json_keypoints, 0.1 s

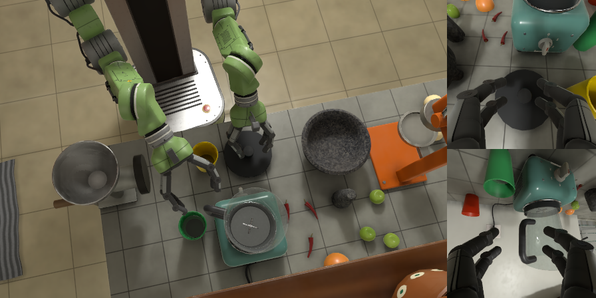R 704 -42 1169, 86 23 -46, -26 97 1, 74, tips 18 -45 147, 18 45 147, -18 45 147, -18 -45 147. L 600 139 1028, 59 -6 -81, -11 -99 0, 50, tips 18 33 147, 18 -33 147, -18 -33 147, -18 33 146. Camera 853 -33 2043, -26 9 -96, 33 94 0
{"right": {"points": [601.7, -69.9, 1224.5, 716.4, -87.4, 1168.6, 692.4, 3.3, 1169.5], "thumb": [18.4, -45.0, 146.9], "index": [18.4, 44.9, 146.6], "middle": [-18.4, 45.0, 146.7], "ring": [-18.4, -44.8, 146.9]}, "left": {"points": [529.8, 146.7, 1124.3, 596.5, 104.4, 1027.5, 604.2, 173.8, 1027.6], "thumb": [18.4, 32.9, 146.8], "index": [18.4, -32.9, 146.5], "middle": [-18.4, -33.0, 146.5], "ring": [-18.4, 32.6, 146.4]}}

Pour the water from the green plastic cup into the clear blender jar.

{"right": {"points": [593.6, -71.2, 1219.5, 703.5, -93.2, 1154.9, 680.5, 0.6, 1156.1], "thumb": [18.4, -45.9, 146.9], "index": [18.4, 46.7, 146.5], "middle": [-18.4, 46.8, 146.6], "ring": [-18.4, -46.7, 146.8]}, "left": {"points": [517.8, 170.0, 1143.2, 587.4, 130.9, 1047.0, 591.4, 200.8, 1047.0], "thumb": [18.4, 33.5, 146.8], "index": [18.4, -33.5, 146.5], "middle": [-18.4, -33.3, 146.5], "ring": [-18.4, 32.8, 146.4]}}
